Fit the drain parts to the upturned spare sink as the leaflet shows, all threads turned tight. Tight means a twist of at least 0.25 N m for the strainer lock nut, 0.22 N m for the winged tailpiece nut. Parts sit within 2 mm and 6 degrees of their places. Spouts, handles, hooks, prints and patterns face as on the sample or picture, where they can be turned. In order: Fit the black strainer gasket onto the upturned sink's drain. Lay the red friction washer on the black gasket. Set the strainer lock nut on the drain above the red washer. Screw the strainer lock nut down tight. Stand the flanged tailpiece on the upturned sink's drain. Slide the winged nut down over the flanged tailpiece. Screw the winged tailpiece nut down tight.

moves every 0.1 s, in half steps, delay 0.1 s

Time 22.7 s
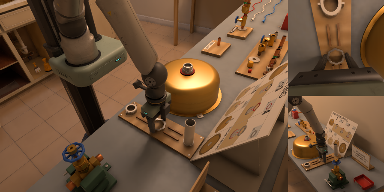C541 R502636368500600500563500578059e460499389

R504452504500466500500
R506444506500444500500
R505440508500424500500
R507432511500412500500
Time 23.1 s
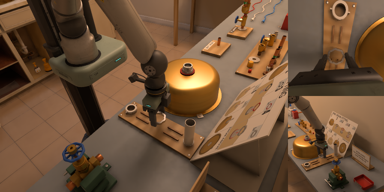C541 R503625369500600500534500594059e452492391

R509428511500406500500
R511432515500404500500e450482500
R515440519502404500500
R518448527502404500500
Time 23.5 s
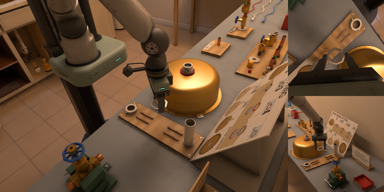C541 R505609372500600500463500593059e441488392

R525456534500404500500
R531466543500404500500
R536476549500402500500
R542486557500402500500
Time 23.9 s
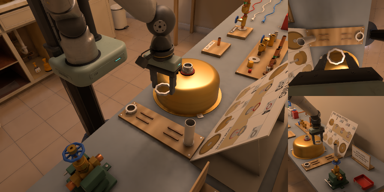C541 R511601381500600500410500544059e439488391

R547494564502404500500e518526475
R549500566502404500500e526532472
R549500568500404498500e534532475
R551500570500404498500
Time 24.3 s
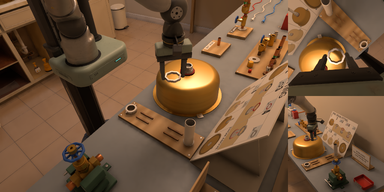C541 R521599395499600500404499471059e445494386

R551500570500406500500
R547500566500412500500
R542500559502420498500
R532504547502434498500
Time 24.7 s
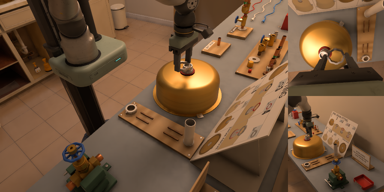C541 R531599410500600500445500417059e455502383

R525508534500450500500
R514512521500470500500
R505516508500488500500
R500512502
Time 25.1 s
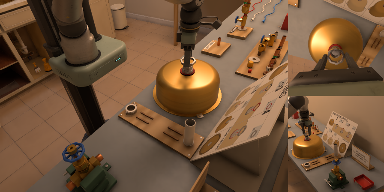C541 R536601416500600500474500403059e461506382

R500506500500500500500
hold
hold
hold
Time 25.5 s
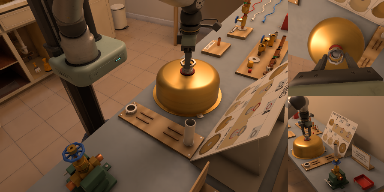C541 R536603416500600500475500403059e461506382

R500504500
R500510500
R500518500e507514492
R500522500
R500520500
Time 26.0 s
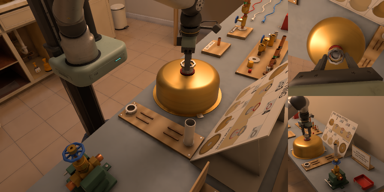C541 R536606416500600500475500403059e462508381

R500516502
R500512500
R500508500
hold
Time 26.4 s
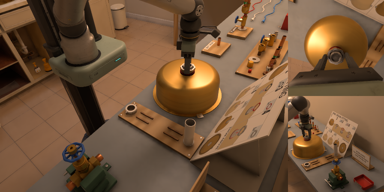C541 R536609416500600500475500403059e463510381

hold
R502502500500526500500
R502502500500558500500
R502502500500586500500
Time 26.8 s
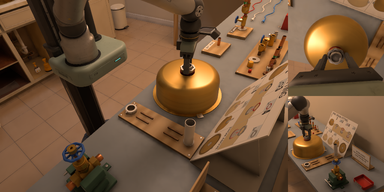C541 R536609416500600500455500410059e464507383

R502502500500606500500e506470533
R502502500500616500500
R502502500500618500500
R502502500498618500500
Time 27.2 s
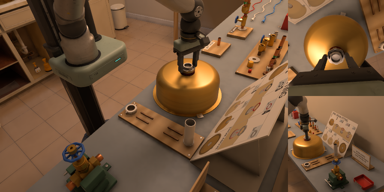C541 R536609416500600501404500474059e465500391

R500502500498618500500e511470541
R500502500500618500500
R500502500500616500500
R500502500500616500500
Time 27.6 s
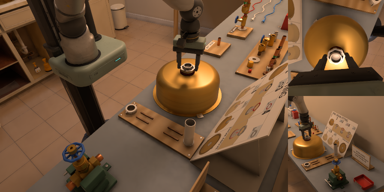C541 R536609416500600500419500559059e467494400

R500502500500616500500
R500502500500618502500
R500502500500618502500
R500502500500616500500
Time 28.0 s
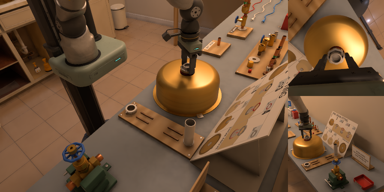C541 R536609416500600500495500600059e470489411

R500502500500616500500e509492533
R500502500500616500500
R500502500500616500500
R500502500500616500500
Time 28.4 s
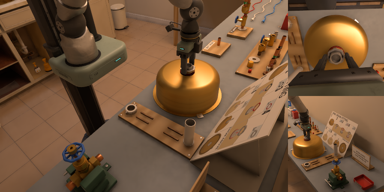C541 R536609416500600500574500567059e472487419

R500502500500618500500
R500502500500616500500
R500502500500616500500
R500502500500616500500
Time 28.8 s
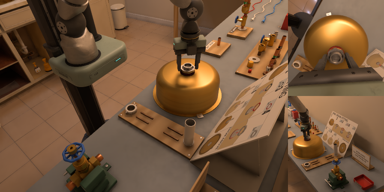C541 R536609416500600500599500484059e474486427

R502502500500616500500e510498529
R502502500500616500500
R502502500500618500500
R502502500500616500500
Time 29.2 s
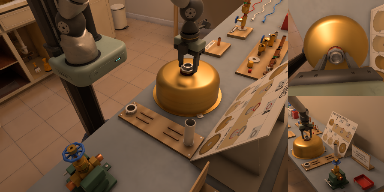C541 R536609416500600500549500413059e476485435

R502502500500612500500
R502502500500594500500
R502502500500570500500e513506539
R502502500500538500500
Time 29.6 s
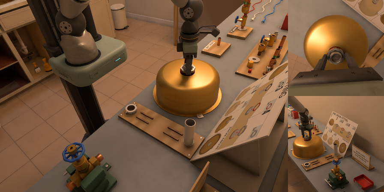C541 R536609416500600500480500402059e478486443

R502502500500512500500
hold
hold
R502502500500498500511
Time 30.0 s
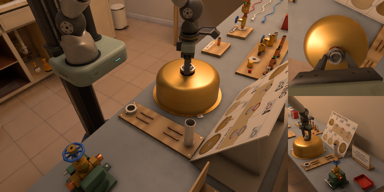C541 R536609416500600500475500403059e479486444

hold
hold
hold
R500500500500486500500e502502506
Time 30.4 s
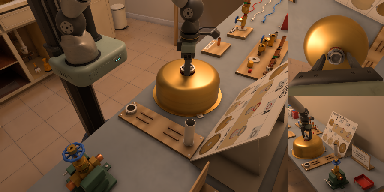C541 R536610416500600500475500403070e479486444

R500498500500460500500
R500498500500428500500
R498500498500402500500
R500500500500388500500
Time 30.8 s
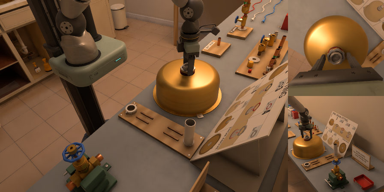C541 R536609416500600500525500403070e478486441

R500500500500384500500
R500500498500384500500
R500500500500384500500
R500498500500384500500
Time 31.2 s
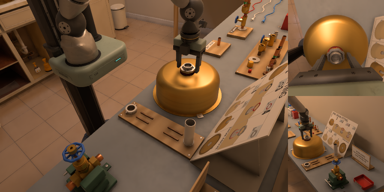C541 R536609416500600500591500458070e476486434

R500500500500384500500
R500500500500384500500
R500500500500384500500
R500500500500384500500
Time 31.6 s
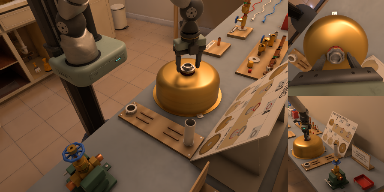C541 R536609416500600500589500545070e473486426

R500502500500384500500
R500500500500384502500
R500500500500384502500
R500500500500384500500
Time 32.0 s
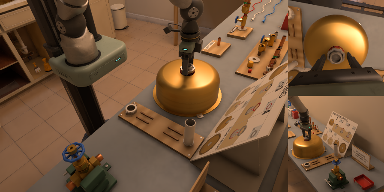C541 R536609416500600500522500598070e472487419

R500500500500384500500
R500500500500384500500
R500502500502382500500e490516451
R498500500500382500500
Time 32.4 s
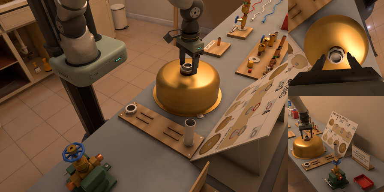C541 R536609416500600500437500578070e469490410

R500500500500384500500
R500500502500384500500
R500502500500384500500
R500500500500384500500e490528453
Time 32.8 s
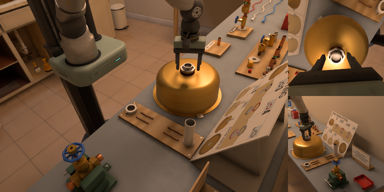C541 R536609416500600500400500500070e467494401

R500500500500384500500
R500500498500384500500
R500500500500384500500
R500502500500398500500
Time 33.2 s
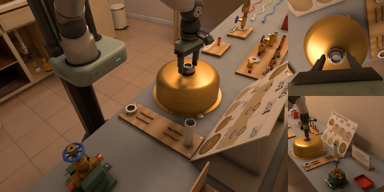C541 R536609416500600500437500423070e465500391

R500502500500422500500
R500500502500450500500
R500500500502474500500
R500500500502490500480
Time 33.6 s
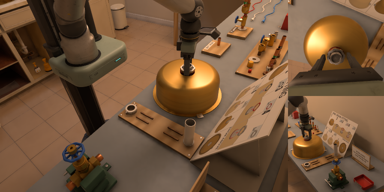C541 R536609416500600500474500403070e464504387

R500500500500498500500
hold
hold
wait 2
R500500500500528500500
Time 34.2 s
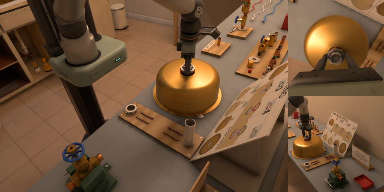C541 R536609416500600500475500403059e464504387

R500500500500558500500e503486516
R500500500500586500500
R500500500500606500500
R500500500500614500500
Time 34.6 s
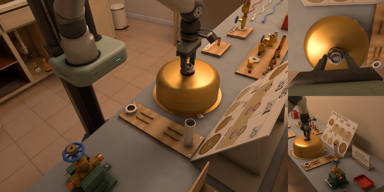C541 R536609416500600500424500435059e465499393

R500500500500616502500
R500500502500618502500
R500500502500618502500e511478539
R500500502500616502500
